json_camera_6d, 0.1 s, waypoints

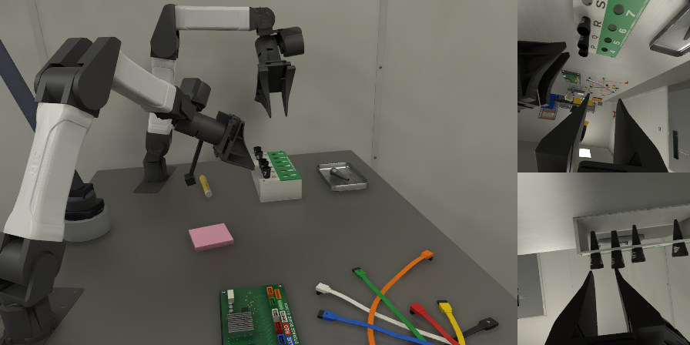R -25 -19 986, 89 33 31, -22 -28 93, 29. L 48 -150 1033, 18 88 -45, 98 -12 16, 38. Camera 1268, -4 -93 -35
{"right": {"position": [-0.025, -0.019, 0.986], "rotation": [-0.391, 0.903, 0.178, -0.221, -0.280, 0.934], "gripper": 0.029}, "left": {"position": [0.048, -0.150, 1.033], "rotation": [-0.085, 0.466, 0.881, 0.981, -0.116, 0.156], "gripper": 0.038}}

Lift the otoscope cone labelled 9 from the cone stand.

{"right": {"position": [-0.017, -0.026, 1.009], "rotation": [-0.390, 0.903, 0.180, -0.218, -0.280, 0.935], "gripper": 0.029}, "left": {"position": [0.047, -0.150, 1.033], "rotation": [-0.097, 0.470, 0.877, 0.980, -0.111, 0.168], "gripper": 0.038}}
